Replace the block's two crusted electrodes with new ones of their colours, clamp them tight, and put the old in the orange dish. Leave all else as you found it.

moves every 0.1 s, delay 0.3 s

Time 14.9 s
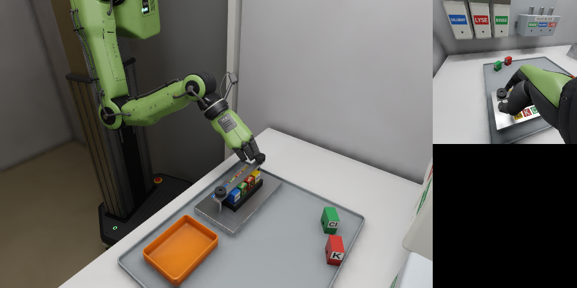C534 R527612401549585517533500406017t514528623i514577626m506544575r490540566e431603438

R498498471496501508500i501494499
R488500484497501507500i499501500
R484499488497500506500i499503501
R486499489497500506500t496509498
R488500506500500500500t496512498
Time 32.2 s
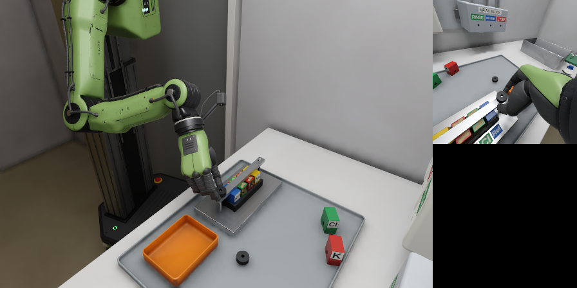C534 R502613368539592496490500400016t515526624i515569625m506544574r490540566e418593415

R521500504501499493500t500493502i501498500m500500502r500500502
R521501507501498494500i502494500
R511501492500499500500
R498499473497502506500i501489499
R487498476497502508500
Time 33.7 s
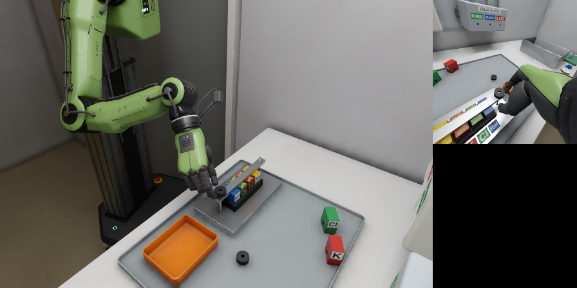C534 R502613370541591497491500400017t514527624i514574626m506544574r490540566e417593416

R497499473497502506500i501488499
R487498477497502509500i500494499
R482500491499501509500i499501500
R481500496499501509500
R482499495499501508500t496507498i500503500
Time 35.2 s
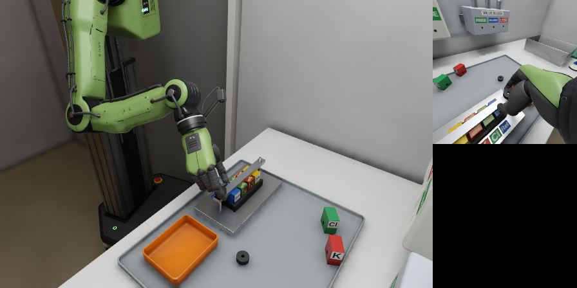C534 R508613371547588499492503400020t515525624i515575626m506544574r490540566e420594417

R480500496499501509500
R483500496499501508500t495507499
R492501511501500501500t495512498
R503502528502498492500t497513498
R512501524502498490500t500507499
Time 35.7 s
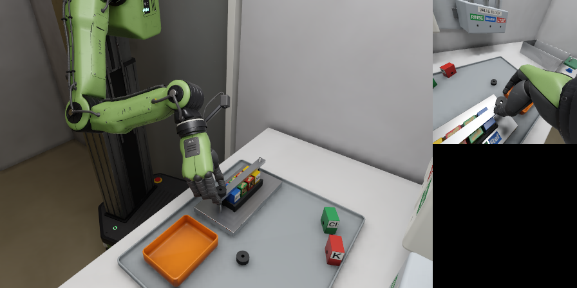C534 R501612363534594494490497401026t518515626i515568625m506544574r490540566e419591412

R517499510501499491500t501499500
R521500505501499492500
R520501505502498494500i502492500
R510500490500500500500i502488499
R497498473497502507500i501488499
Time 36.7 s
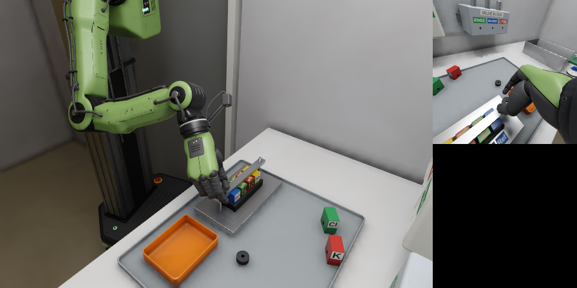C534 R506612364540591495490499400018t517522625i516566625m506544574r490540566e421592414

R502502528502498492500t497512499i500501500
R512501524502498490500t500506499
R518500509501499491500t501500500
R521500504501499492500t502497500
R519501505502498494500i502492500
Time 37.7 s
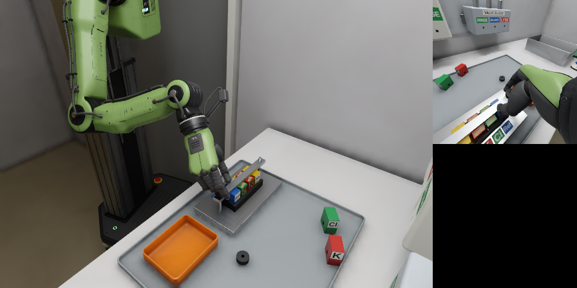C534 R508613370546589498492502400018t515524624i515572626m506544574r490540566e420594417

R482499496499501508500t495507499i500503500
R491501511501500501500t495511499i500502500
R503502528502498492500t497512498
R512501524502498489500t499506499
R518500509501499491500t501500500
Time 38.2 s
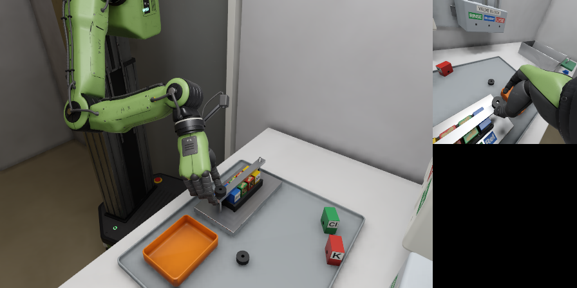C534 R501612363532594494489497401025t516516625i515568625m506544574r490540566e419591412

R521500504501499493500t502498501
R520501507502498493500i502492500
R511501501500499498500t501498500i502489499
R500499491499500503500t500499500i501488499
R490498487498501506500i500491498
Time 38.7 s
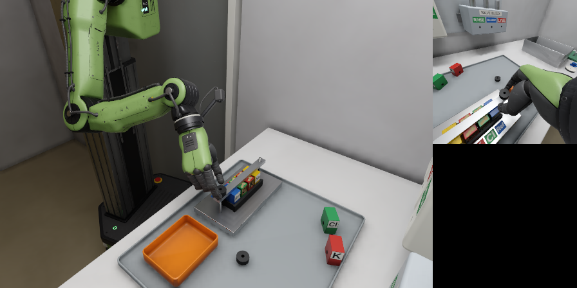C534 R505612370545589497491501400020t514526624i514578626m506544574r490540566e418594417

R486499490499502506500i500494499
R489500496499501504500i500497499
hold
R498500501i499499500
hold
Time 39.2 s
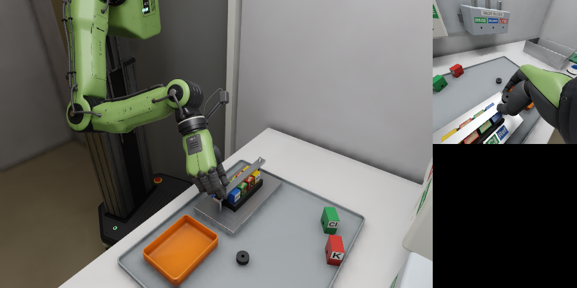C534 R505612367542591496491500400016t515524624i516566625m506544574r490540566e420593415

R499500500i499499500
R496499502500501502500
R493499504i500500499
R494499509501500501500i500501500
R497500513501499499500
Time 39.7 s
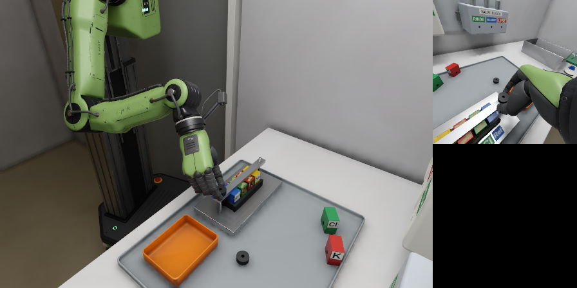C534 R504612367541591496491499400016t515524624i515567625m506544574r490540566e418592415

R506500509501499497500
R514500502501499494500
R520500503501499493500i502493499
R520501506501498493500i502490499
R510500491500500500500i502487499
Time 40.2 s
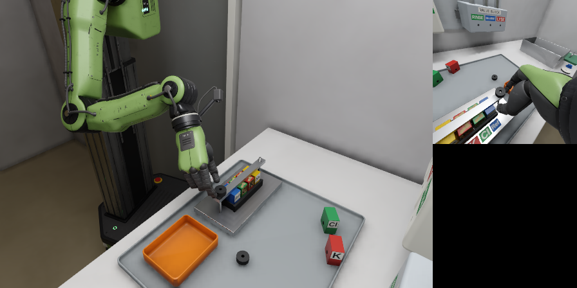C534 R502612370541591497490501400020t515524624i514575626m506544574r490540566e417593416

R497499473498502507500i501487498
R487498476497502509500
R482500491499501508500i500502500
R481499496499501508500i499505501
R483499496499501508500t495507499
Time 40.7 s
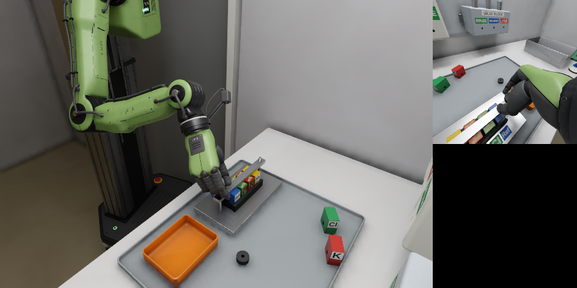C534 R507612366543590496490500400016t515524624i516566625m506544574r490540566e421593415

R492501511501500501500t494511498
R503502528502499492500t497513498
R512501524502498489500t499506499
R518500509501498491500t501500500
R521500504501498493500t502497501
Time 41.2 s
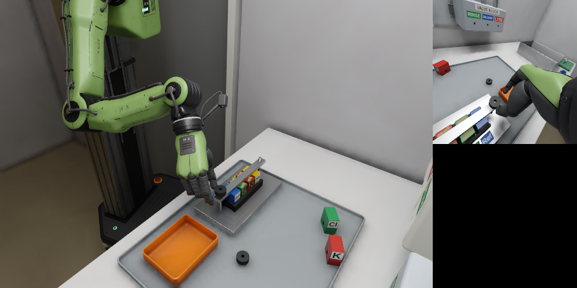C534 R500612365533594494489498401020t514522625i515569625m506544574r490540566e419591413

R520501505502498494500i502492499
R510500490500500500500i502489499
R497498473497502506500i502488498
R487498477497502509500i501494499
R482500491499502508500i500501500
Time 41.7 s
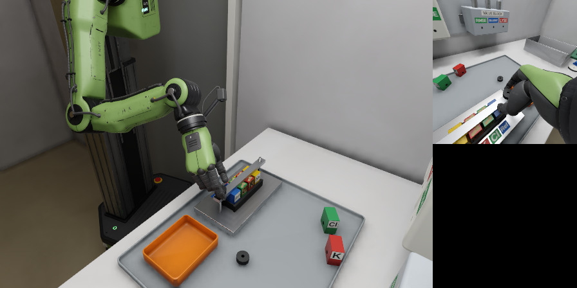C534 R507612371546589498492502400021t515525624i514577626m506544574r490540566e419594417

R481500496499501509500i499503501
R482499495499501508500t495506499
R491501511501500501500t494511498
R502502528502498492500t497513498
R512501524502498489500t500507499
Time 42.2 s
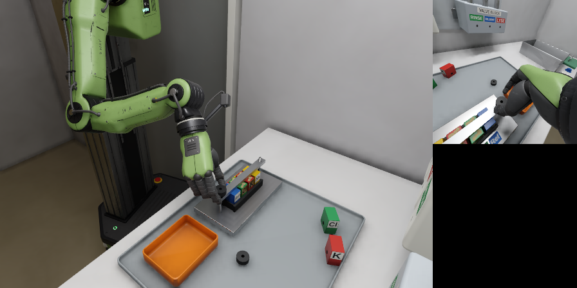C534 R503612364535593494489498401025t519516626i516568625m506544574r490540566e420591413

R518499509501499491500t501500500
R521500504501499493500t502497501
R520501505502498494500i502492499
R510500490499500500500i502489499
R497498473497502506500t500499500i501488498
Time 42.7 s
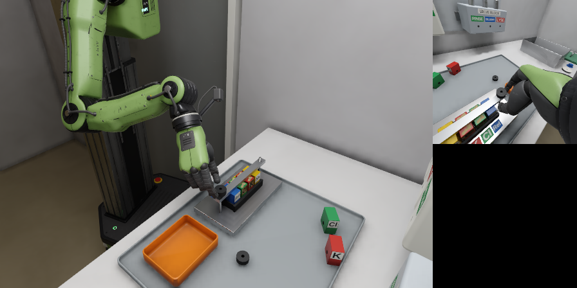C534 R503612370543590496490501401017t514527624i514576626m506544574r490540566e417593416

R486498476497502509500i500496499
R482500491499501509500i500501500
R481500496500501509500
R483500495499501508500t496508499
R493501510500500500500t497511498
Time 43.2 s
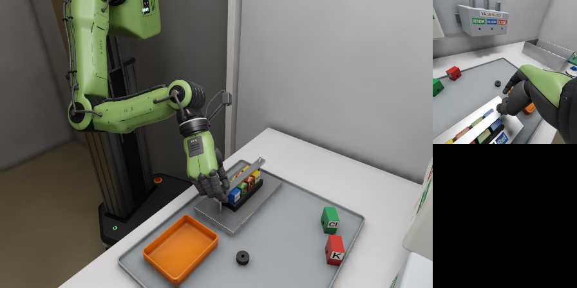C534 R506612364540591495490499401018t517522625i516566625m506544574r490540566e421592414

R503502528502498492500t500510498i499501500
R513501525502498490500t500504499
R517499510501499492500t501499500
R520500504501499492500t501497501i501497500
R519501507502498493500i502491500
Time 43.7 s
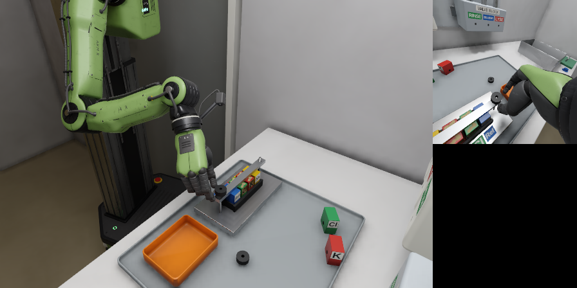C534 R501612368537593496490499401015t514526624i516568625m506544574r490540566e417592414

R510501501501499498500i501489499
R498499490499501503500i500489499
R489499486498502505500i500493499
R486500490499502506500i500497499
R490501496499501505500
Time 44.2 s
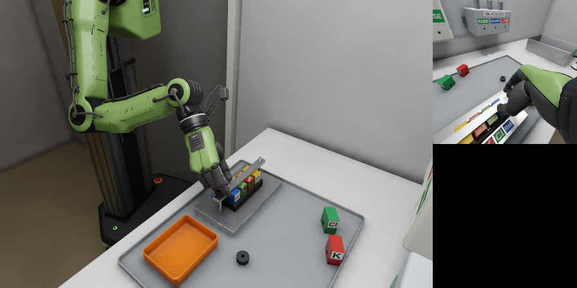C534 R509612371547588498492502400018t515524624i515571626m506544574r490540566e420594417

Ri500500499
Ri500501500
R500499500500500500500
Rt500504500i500502501
Rt500505500i499502501
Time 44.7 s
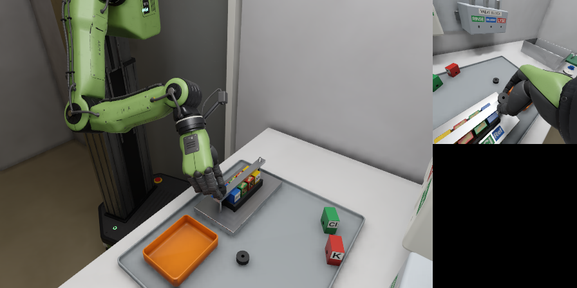C534 R504612367540591496490500400016t515524624i515566625m506544574r490540566e419592415

Rt500505500i499502500
Rt500501500i500499500
Rt501504499i501494499m500500499r500500499
R500498500500500501500t501510497i502489497m500500497r500500497
R501497500500500502500t502516495i502484495
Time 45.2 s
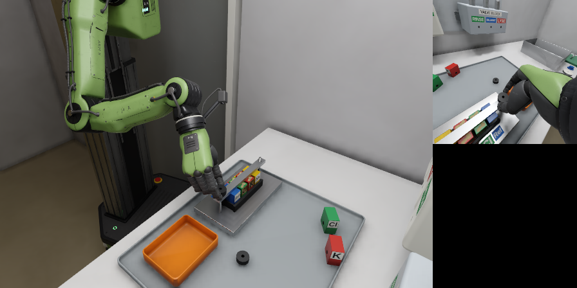C534 R504612367540592496490500400014t515527625i515568625m506544574r490540566e419592415

R501496500500500502500t501517495m500500497r500500497
R501496500500500502500m500500497r500500497
Rt502517495i502486496m500500497
Rt502514496i502489497m500500497r500500497
Rt502508498i501493499m500500497
Rt502506499i501495499m500500497r500501497
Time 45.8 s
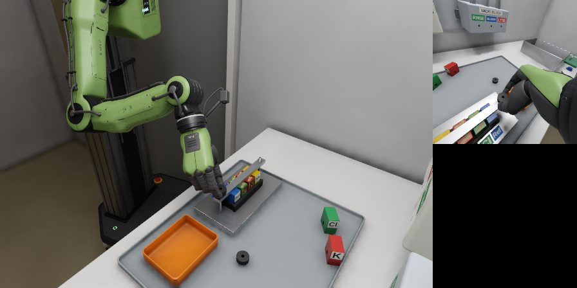C534 R504611367538593496490500400011t514529624i515565625m507544570r490540562e421592414

Rm500500497
Rr500501498
R500496501500500501500m500501498r500501499
R501488501500500503500
R502489490500501504500
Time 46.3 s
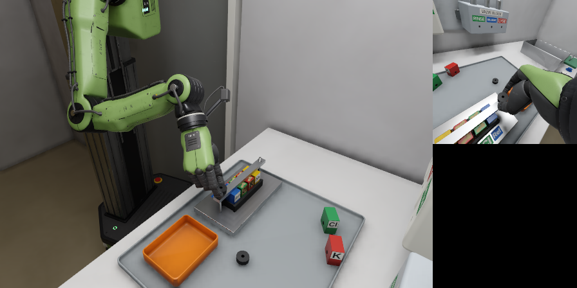C534 R504611367537593496490500400011t515529624i516566625m507544565r490541558e421592414

R502499472498503502500
R502512457497505499500
R501520448497505497500t500508498i500493498r500501500
R501525446497505497500t501509498i501491498r500501499
R501526446498505496500t501511497i501490497
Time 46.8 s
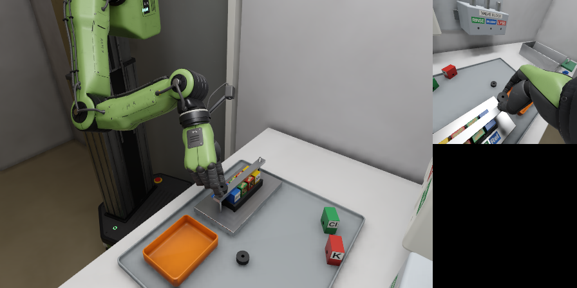C534 R505608362534594495489499401012t515529624i516566625m507545564r490542557e425590412

R501527451498504495500t502513497i502488497m500500499
R500528458499504495500t502514496i502486496
R499527469500502495500t501516495i502485496
R498524482
R498518492499499498500i502484495
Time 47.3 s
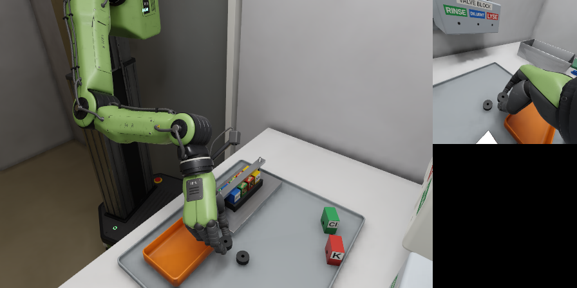C534 R506622334539591489480497402011t515529624i515566625m507545563r490543556e432584406

Rt502513496i502486496
Rt502510497i502488497
hold
hold
Rt501506499i501494499
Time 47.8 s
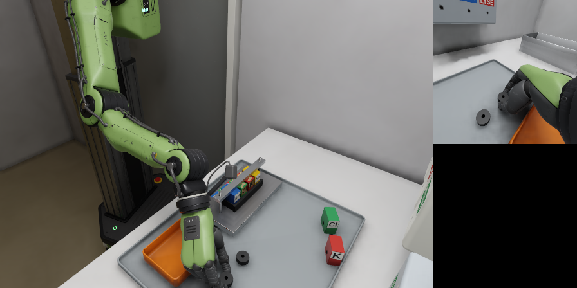C534 R507631327543590488479497402010t514530624i515566625m507545563r490543556e434583405

Rt500501500i499500500
Rt500499500i500502500
R500498500500500501500t500498500i500503500
R498490501501500505500t500496500i500503500
R496481502502500509500t500493500i500505500m500499503r500499502
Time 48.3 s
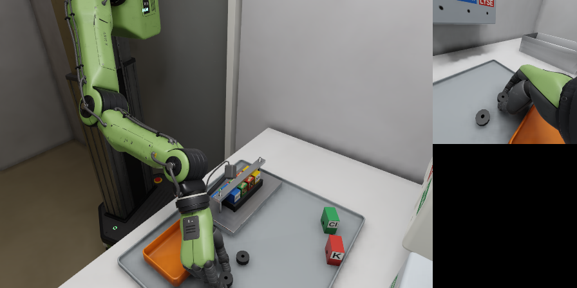C534 R506631327543590488479497402012t515529624i515567625m507545563r490543556e434583405

R496477502502500509500m500499507r500498506
R498479501502500508500m500499508r500497507
R500486500m500500506r500498506
R500495500501500502500m500500505r500499504
Rr500500503
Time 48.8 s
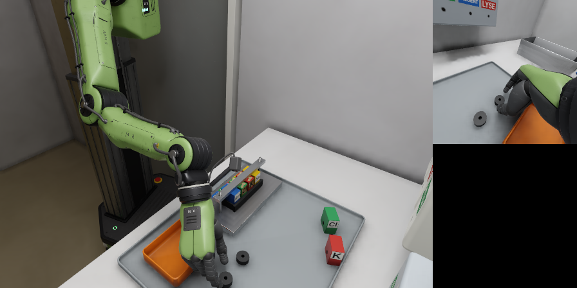C534 R505625327534593490479497402021t515522624i515572625m507544566r490542558e435582404

hold
hold
Rt500496501i499505501
Rt500486502i499515502
Rt500475501i500525500
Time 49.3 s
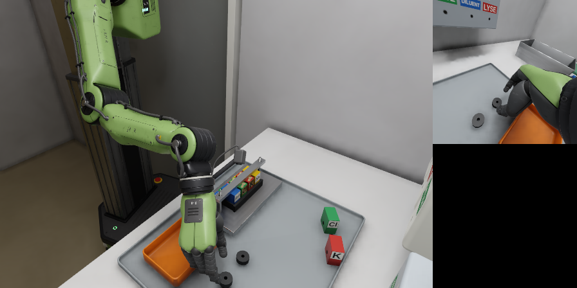C534 R504621327530595491479497402023t515521624i515573625m507543574r490540566e436580403

Rt501473498i501525497
Rt501481497i501517497
hold
Rt500496499
hold
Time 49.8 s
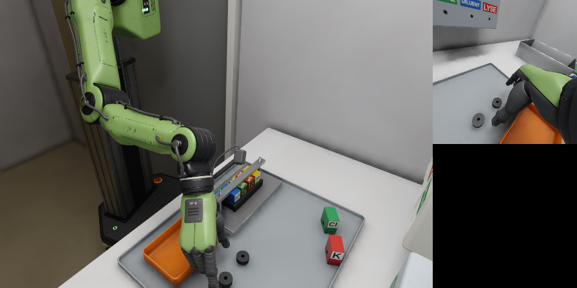C534 R504621328530595491479497402067t515492624i515603625m507543574r490540566e436580403

R500499501t500503501i500496501
R501497503498496501500t500512501i500488501
R502495505496492502500t500512501i500488501
R502492509493487504500t500511500i500491499
R503490513491484505500t500508496i500491489
R505488518490481506500t500510490i500489484
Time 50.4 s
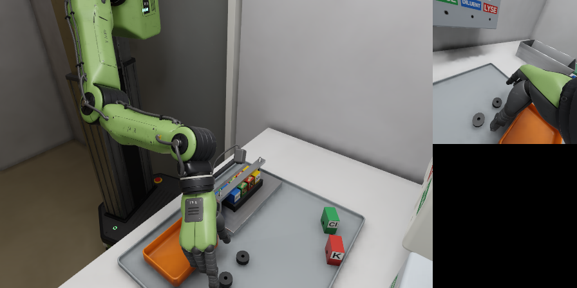C534 R505621328529595490483495402059t515496625i515595626m507543574r490540566e435581403

R507486523489479507500t500512483i501490484
R508484529489479508500t500509486i501490491
R510482533490479508500t501511491i502489497
R511482537492481507500t501510497i501495500
R512483539493483506500t501507499i501495500
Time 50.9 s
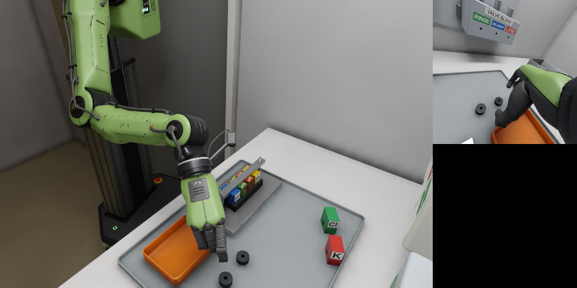C534 R506616335525596483511480403035t516512615i515579611m507543574r490540566e427584405

R511485540495485506500t500500499i500498499
R511486540496486506500t500498500i500498500
R512489541497487507500t500501500
R513492542499487508500t500503500
R513500542501486510500t500502499i500497499
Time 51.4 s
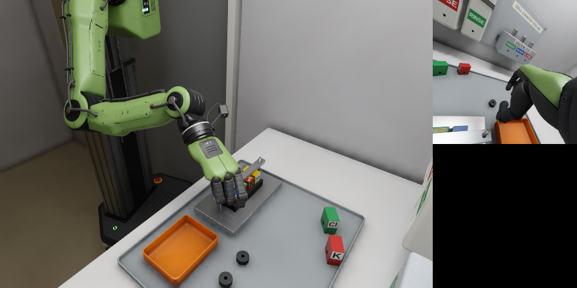C534 R510606353519595476544470416018t517523606i517569608m507543574r490540566e422589410

R513508540502487513500t500505498i501494497m500500498r500500498
R510517534504488515500t500501500i500499500m499500500r500501500
R508522526506490514500i499502501m500500501r500500501
R506521518505493512500m500500502
R504517511504495509500
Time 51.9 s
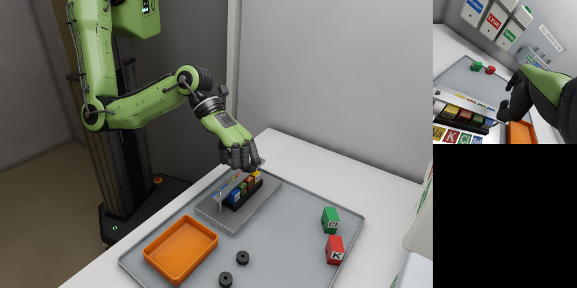C534 R516605376507597479570480431013t517526605i518564606m507543573r490540565e432595421

R502509506503498505500i500501500
R501503502
hold
hold
R500507499
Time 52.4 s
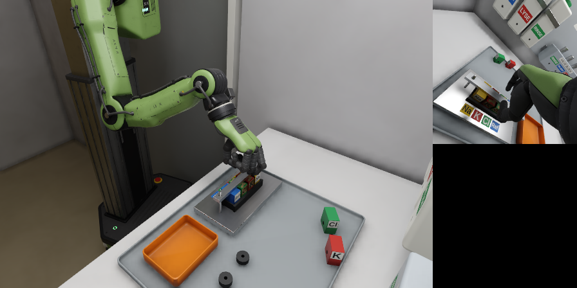C534 R517613383493599485578496437015t517526606i517568608m506543574r490540566e437596426

R499513499
R499516499
R500514498500500499500
R500510499
hold
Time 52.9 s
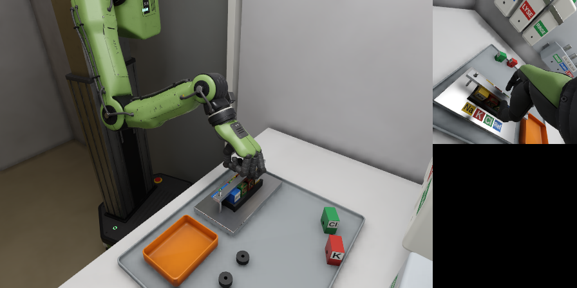C534 R517617382493599486578497437015t517526606i517568608m506543574r490540566e437597426

hold
Rt501504500i500496500
hold
Rt501504500i501495500
Rt500503500i500495500
Ri501495500
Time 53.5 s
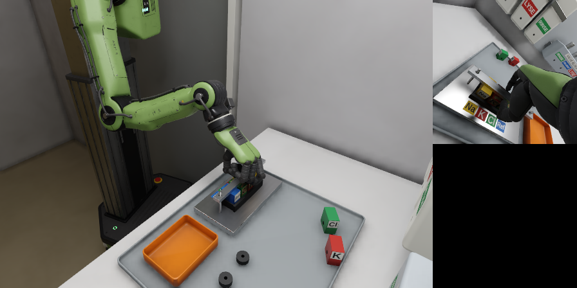C534 R517620382493599486578496437014t517526606i517567607m506543574r490540566e435597427

Rt500502500i501495500
Rt500498500i500499500
Rt500501499i500498499m500500498r500500498
Rt500504498i500496498m500500497r500500497
Rm500500497
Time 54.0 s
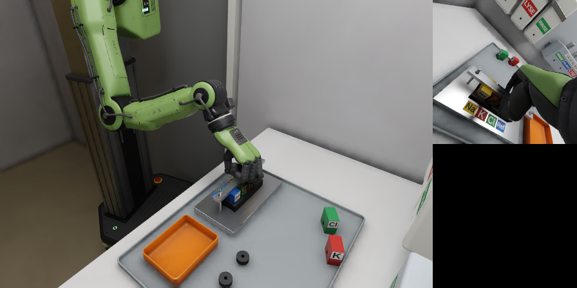C534 R517620382493599486578496437007t517531606i518561608m506543574r490540566e435597427

Rt501505498i501495498m500500497r500500497
Rt501505498i501494498m500500497r500500497
Rm500500497
Rm500500497r500500497
R500500500
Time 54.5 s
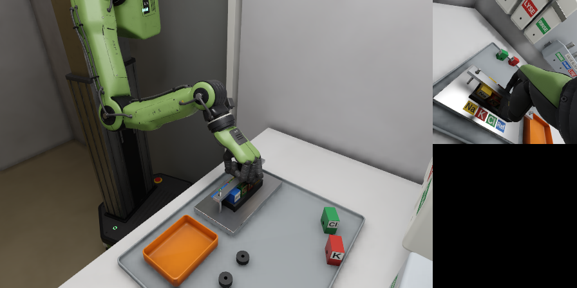C534 R517620382493599486578496437006t518532606i518561608m507543571r490540563e435597427

R500496500i501494497m500500497r500501497
R500491500
R500488500m500500497r500501498
R499488500499500500500
R500488500
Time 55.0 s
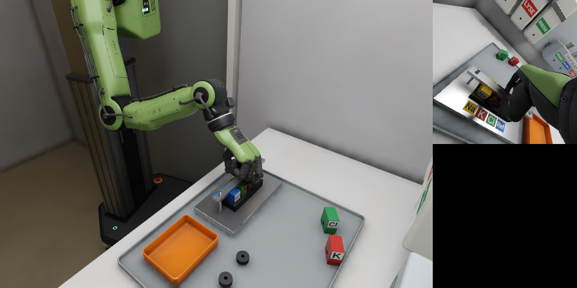C534 R517619382493599486578496437006t518532606i518561608m507544566r490541558e436597427

R500488500m500501499r500501499
R500492500
hold
hold
R500500500500500500500
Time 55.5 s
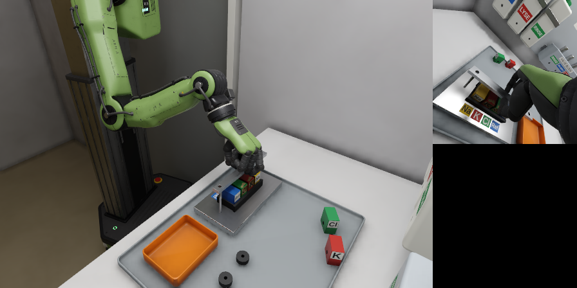C534 R517613382493599485578495437006t518532606i518561608m507544563r490542556e437596425

R501499499
R506497494
R512497488500500501500
R520505481500499501500
R526513475
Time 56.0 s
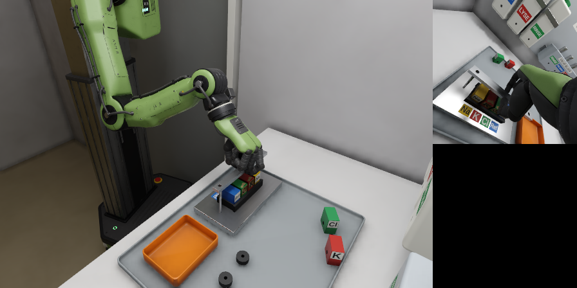C534 R517613382493599485577495437006t518532606i518561608m507544563r490542556e437596425

R528518472500499499500
R528519472
R527521474
R525523476500499499500
R520526480500499499500
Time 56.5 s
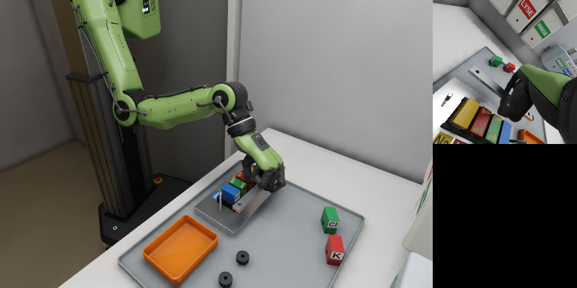C534 R530619369492599485578496438006t518532606i518561608m507545563r490542556e450590421

R515528485500499499500
R510526491500499499500
R505522495500499499500
R502513498
hold
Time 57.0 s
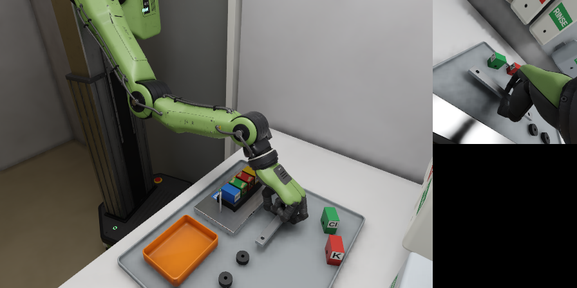C534 R540631360493599486579496439006t518532606i518561608m507545563r490542556e459583419

hold
hold
Rt499503498i501495497r500501500
R500500500t500501499i501498499r500501500
Rt500499500i500501500r500499500
Rt500497500i499502500r500499500
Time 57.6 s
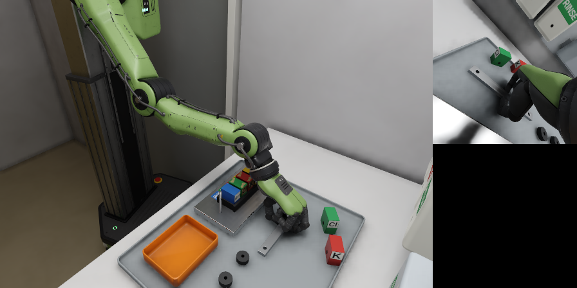C534 R541635359494599486579496439006t518532606i518561608m507545563r490542556e462581419

Rt500496500i499503500
Rt500495500i500504500
Rt499495500i499507500m500499505r500499504
Rm500500506r500499505
Rm500500506r500499505
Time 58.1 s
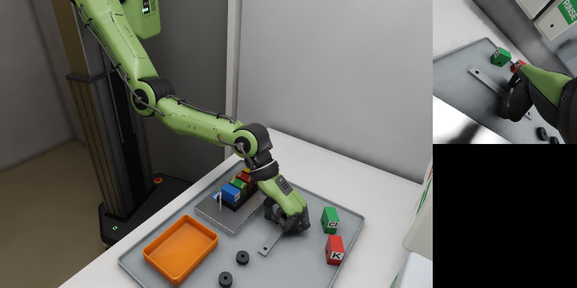C534 R541636359494599486579496439011t518528606i518564608m507545563r490542556e462581419

Ri500501499m500500506r500499506
Rm500499505
hold
R500498501r500500502
R501489502r500500501
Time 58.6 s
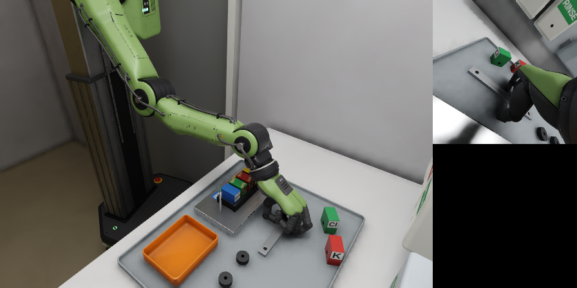C534 R541636359494599486579496439018t517524606i517570608m507544572r490540564e462581419

R501479502
R501473502499500501500
R500475502
R500484501
hold
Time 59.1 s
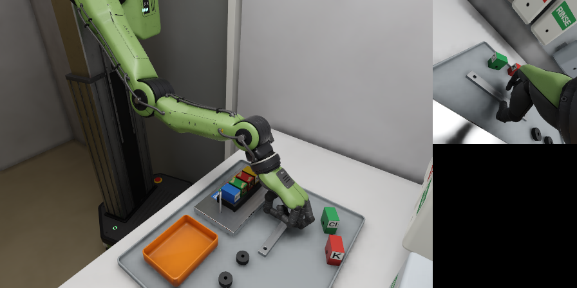C534 R541630360494599485579496439017t517524606i517570607m507543574r490540566e461582419

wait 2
Rt500500501i500501502
Rt500494509i498508511
Rt500482517i497521517
Rt500471515i499528513
Rt501472507i501522505
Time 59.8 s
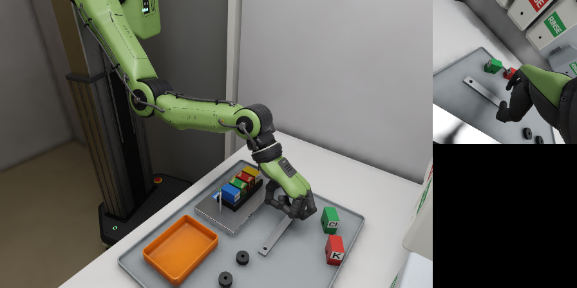C534 R541624360493599485579496439020t517523609i516572612m507543574r490540566e461581419

Rt498481500i501514499
Ri500507499
hold
hold
hold
